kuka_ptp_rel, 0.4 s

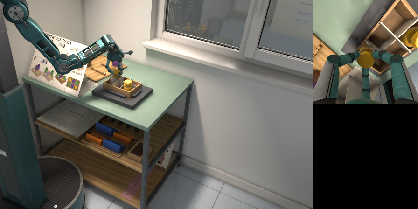R joints 44 24 96 32 -85 138, 480 -284 924, 12 -1 -99, -99 -9 -11, 36, tips 0 -26 152, 23 13 152, -23 13 152. Torso joints 706. Base. Camera -911 -1135 1795, 77 32 -56, 42 -90 6

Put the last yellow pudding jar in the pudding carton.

PTP_REL {A1 -0.05, A2 -0.19, A3 -0.79, A4 0.02, A5 0.84, A6 -0.49}
GRIP(21.4)
SET_thumb({thumb_x 0.0, thumb_y -3.0, thumb_z 2.3})
SET_index({index_x 3.5, index_y 1.5, index_z 2.5})
SET_middle({middle_x -2.9, middle_y 1.5, middle_z 2.4})
